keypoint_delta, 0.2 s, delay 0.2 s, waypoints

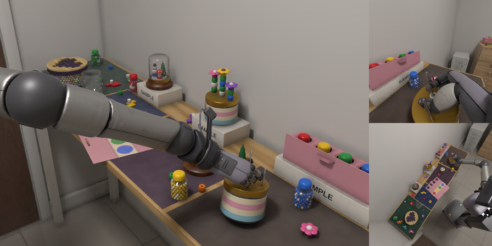R 154 513 720, 52 68 52, 71 0 -71, 12, tips 14 22 104, 14 55 105, 5 38 53, -9 37 47. Base. Camera 609, 0 47 88, 100 -1 0

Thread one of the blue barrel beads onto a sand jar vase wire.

R502504503493501507507501494t499494500i500508501m500500500r500500500 B500500500
